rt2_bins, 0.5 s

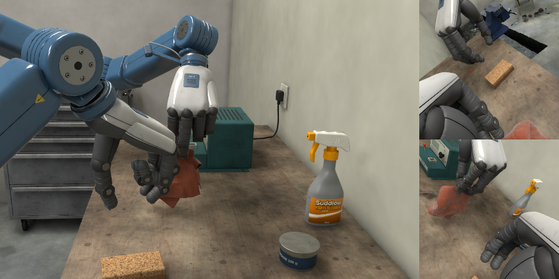R 650 -198 160, -10 11 -99, 81 59 -1, 50, tips 22 30 176, 34 102 178, 9 102 178, -14 57 93, -30 55 85. L 721 46 156, -4 9 -99, 0 100 9, 0, tips 21 -48 176, 34 -68 177, 9 -69 177, -15 -61 79, -31 -59 72. Camera 762 -856 469, 3 95 -30, 100 -2 4

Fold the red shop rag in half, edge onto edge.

0 128 128 128 128 128 128 161 128 128 128 128 128 128 128 128 128 128 128 128 128 128 128 129 170 128 147 177 137 255 128 128 128 128 128 128 128 128 128 128 128 128 128 128 128
